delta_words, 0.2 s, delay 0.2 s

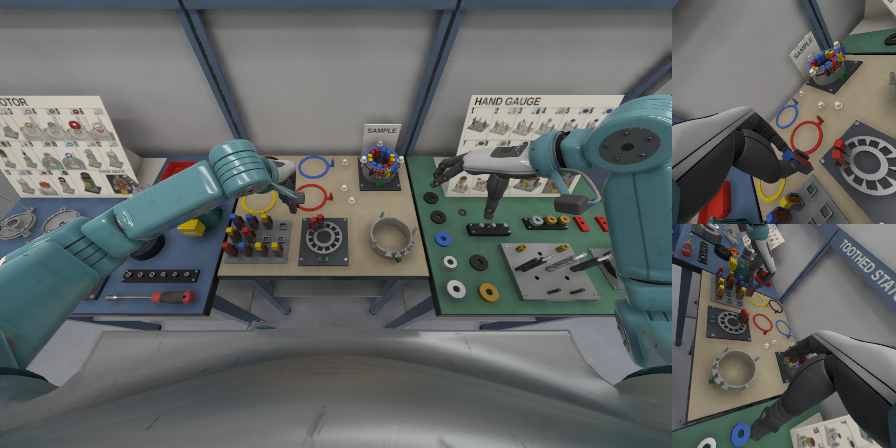R 253 360 279, 0 100 0, -71 0 71, 96, tips 15 -12 123, 21 106 124, 4 106 125. L -113 443 343, 0 100 0, -15 0 -99, 2, tips 15 -34 124, 16 -58 126, 7 -44 66. Base. Camera 612, 0 86 51, 100 0 0

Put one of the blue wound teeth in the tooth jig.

R right 0 tipaway 0t500500500i500500500m500500500 L right 89 down 34 away 29 cw 6 close 2t501489497i502512496m500500497
